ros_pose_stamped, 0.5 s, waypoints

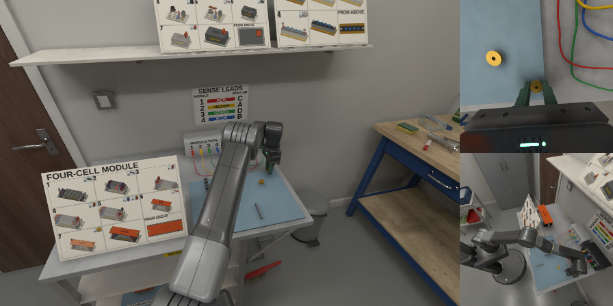R 597 -516 23, 0 0 -100, 99 -16 0, 24. Base. Camera -86 -35 711, 75 -30 -58, -37 -93 0
pose: {position: {x: 0.5973, y: -0.5162, z: 0.0235}, orientation: {x: -0.761, y: -0.649, z: -0.002, w: 0.001}}
gripper: {position: 0.0240}
base: {forward: 0.0000, left: 0.0000, turn_left: 0.000}

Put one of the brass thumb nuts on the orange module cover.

pose: {position: {x: 0.6024, y: -0.4895, z: 0.0578}, orientation: {x: -0.761, y: -0.649, z: -0.002, w: 0.001}}
gripper: {position: 0.0004}
base: {forward: 0.0000, left: -0.0001, turn_left: 0.000}
